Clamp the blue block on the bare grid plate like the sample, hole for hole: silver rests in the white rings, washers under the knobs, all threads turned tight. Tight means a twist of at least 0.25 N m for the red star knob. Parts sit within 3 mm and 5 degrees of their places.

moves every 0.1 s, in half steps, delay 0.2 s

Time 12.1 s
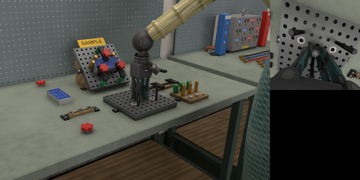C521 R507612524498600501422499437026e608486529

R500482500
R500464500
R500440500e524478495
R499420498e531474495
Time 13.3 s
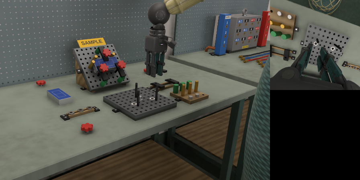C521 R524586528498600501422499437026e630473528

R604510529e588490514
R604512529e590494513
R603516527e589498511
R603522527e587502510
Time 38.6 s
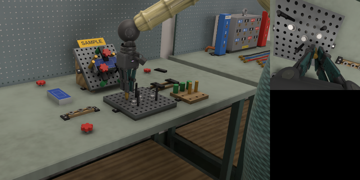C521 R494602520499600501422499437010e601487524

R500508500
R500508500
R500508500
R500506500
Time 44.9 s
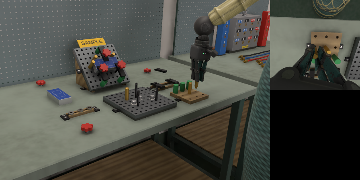C521 R574597557498600502409499459011e672473536

R427450477e450486483
R409480470e423494492
R401500467e407500495
R401508467e407506495
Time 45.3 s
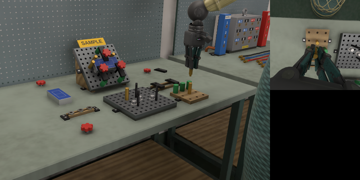C521 R562584553499600501409500459011e670469532

R402514464e407512495
R403520468e409516494
R403522468e406518493
R403522468e410520491
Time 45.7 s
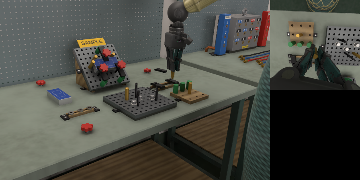C521 R543585547499600501409500459011e649470530

R406526469e412526491
R413530470e416528491
R439536478e438526494
R466542489e458522500
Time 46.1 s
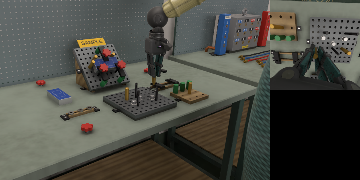C521 R520591539499600501409500459011e628475529

R488536497e478516504
R498524501e489510505
R502514499e496504502
R502508499e498502501
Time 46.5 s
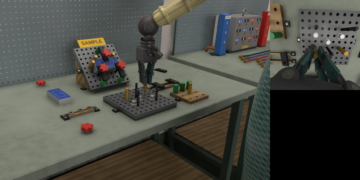C521 R513599536499600501409499459011e618480528

Re498502501
hold
hold
hold
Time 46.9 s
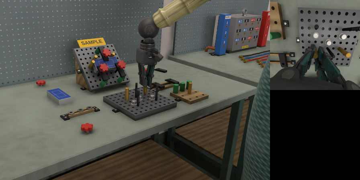C521 R513601536499600501409499459011e617480529

hold
R499500498
R497502499
hold
R500504500
R500506500
R500506500
R500508500
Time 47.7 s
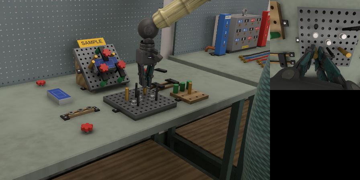C521 R513602536499600501409499459011e616481529

R500508500
R500510500
R500508500
R500506500
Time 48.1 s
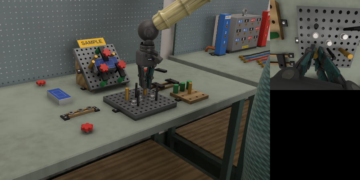C521 R513603536499600501409499459011e616481529

hold
hold
R500502500500500500513
hold
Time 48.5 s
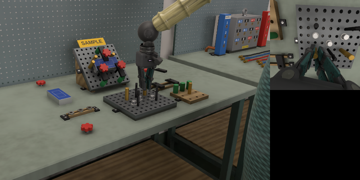C521 R513605536499600501409499459011e615482529

hold
hold
R500492500
R500478500
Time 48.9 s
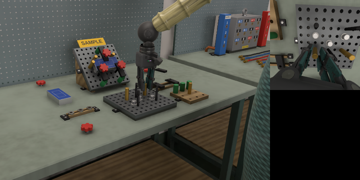C521 R513605536499600501409499459024e615482529

R500456500e517486494
R500436500e525478493
R512430501e534474493
R534440506e549472497
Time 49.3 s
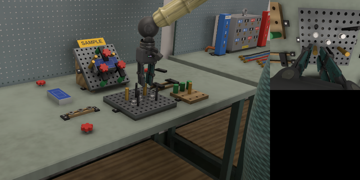C521 R513600537499600501409499459024e617480528

R560462516e563474503
R584486523e574478512
R595502524e580482516
R600506524e584484514
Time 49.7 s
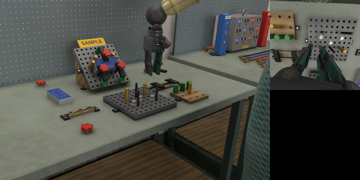C521 R522587539498600501409499459024e628474527

R598506525e582486510
R598508525e582490510
R596510526e582494510
R595514524e578498510
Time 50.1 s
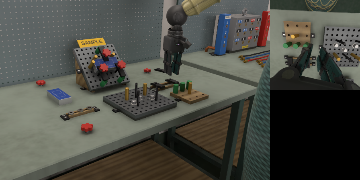C521 R544589544498600501409499459024e646470530

R577520519e559500508
R550528512e532504507
R527530505e509508509
R510526502
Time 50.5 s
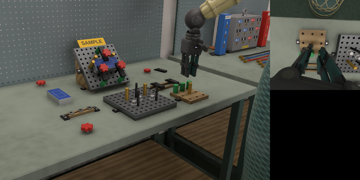C521 R563592549498600501409498459024e663469532

R503518501
R500512500
hold
hold
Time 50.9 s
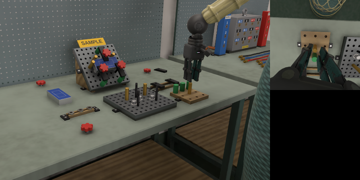C521 R565598550499600501409499459024e664471534

hold
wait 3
R499512498
R499524498
R500530500
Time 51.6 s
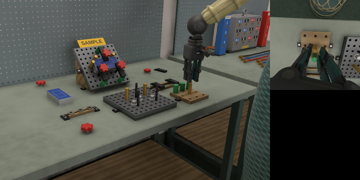C521 R565598550499600501409499459024e663471534

R500528500
R500524500
R499516498
R499508498
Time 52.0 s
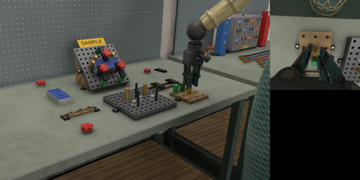C521 R565604550499600501409499459024e660472535

R500504500
R500502500
hold
R500500500500500500476
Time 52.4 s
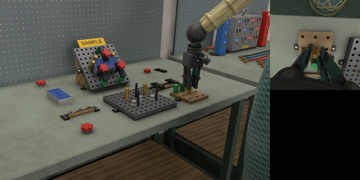C521 R565606550499600501409499459024e659473536

hold
hold
hold
hold
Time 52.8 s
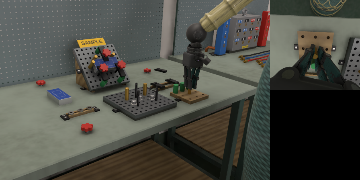C521 R565606550499600501409499459011e659473536

hold
R499482498e511498499
R496464497e517494494
R482448491500506500500e507484481
R462442480500512500500e487480473
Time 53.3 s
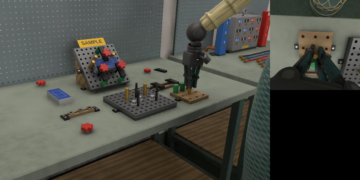C521 R565604550499600501409499459011e660473536

R436446466500514500500e458478467
R418458457500516500500e436482466
R408468450500518500500e420486465
R406476449500518500500e417490464
